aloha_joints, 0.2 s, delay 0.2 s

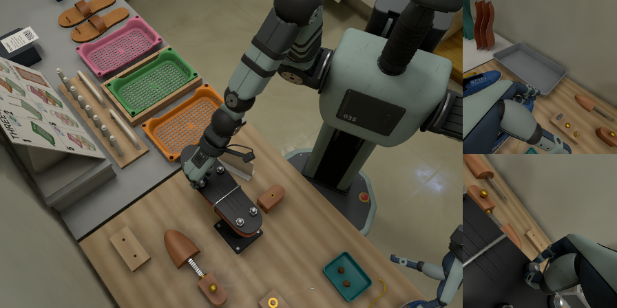R joints 163 -1 -18 133 -1 7 8, 441 -321 185, 0 -2 -100, 92 -39 1, 7, tips 13 25 104, 14 52 105, 5 38 52, -9 35 47. L joints 145 50 65 111 57 -9 36, 529 156 355, 24 -75 -61, -78 -52 33, 81, tips 13 10 103, 18 -89 104, 3 -89 105, -11 -90 102. Torso joints 673. Base. Camera 775 -75 1093, -43 -21 -88, -43 90 0
[2.528, 0.874, 1.128, 1.935, 0.999, -0.153, 0.625, 1.00, 0.013, 0.010, 0.103, 0.018, -0.089, 0.104, 0.003, -0.089, 0.105, -0.011, -0.090, 0.102, 2.839, -0.014, -0.318, 2.325, -0.014, 0.120, 0.136, 0.09, 0.013, 0.025, 0.104, 0.014, 0.052, 0.105, 0.005, 0.038, 0.052, -0.009, 0.035, 0.047, 0.673, 0.000, 0.000, 0.000]

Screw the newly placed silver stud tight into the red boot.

[2.528, 0.874, 1.128, 1.935, 1.000, -0.152, 0.626, 1.00, 0.013, 0.010, 0.103, 0.018, -0.089, 0.104, 0.003, -0.089, 0.105, -0.011, -0.090, 0.102, 2.866, 0.112, -0.384, 2.310, -0.135, 0.106, -0.214, 0.16, 0.014, 0.021, 0.104, 0.014, 0.058, 0.105, 0.005, 0.037, 0.053, -0.009, 0.035, 0.048, 0.673, 0.000, 0.000, 0.001]
